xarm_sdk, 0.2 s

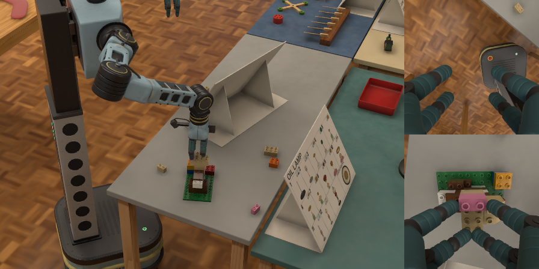R 260 -460 148, -1 2 -100, 42 91 1, 30, tips 19 -22 130, 19 25 131, -19 7 126, -19 -8 126. L 392 249 311, 0 1 -100, -18 -98 -1, 44, tips 18 30 131, 19 -30 131, -19 -30 131, -19 30 131. Base. Camera -258 -1931 1429, 27 74 -61, 94 -33 1
right.set_servo_cartesian([260.4, -460.2, 147.7, 179.2, -0.9, 155.2])
right.set_gripper_position(228)
right.move_thumb(18.7, -21.7, 130.4)
right.move_index(18.6, 24.5, 131.3)
right.move_middle(-18.6, 7.2, 126.0)
right.move_ring(-18.6, -7.6, 126.0)
left.set_servo_cartesian([392.3, 249.1, 311.3, -179.7, 0.0, -10.5])
left.set_gripper_position(332)
left.move_thumb(18.0, 29.7, 131.4)
left.move_index(18.6, -30.1, 131.2)
left.move_middle(-18.6, -30.0, 131.1)
left.move_ring(-18.6, 29.7, 131.1)
base.move(0.0, 0.0, 0.0)

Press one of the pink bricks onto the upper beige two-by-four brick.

right.set_servo_cartesian([265.4, -467.5, 165.1, 179.7, -0.5, 154.2])
right.set_gripper_position(340)
right.move_thumb(18.7, -31.7, 130.4)
right.move_index(18.6, 33.5, 130.3)
right.move_middle(-18.6, 24.2, 129.0)
right.move_ring(-18.6, -23.6, 129.0)
left.set_servo_cartesian([392.3, 249.3, 311.3, -179.7, 0.0, -10.5])
left.set_gripper_position(333)
left.move_index(18.6, -29.7, 131.2)
left.move_middle(-18.6, -29.8, 131.2)
left.move_ring(-18.6, 29.4, 131.2)
base.move(0.1, 0.0, 0.0)
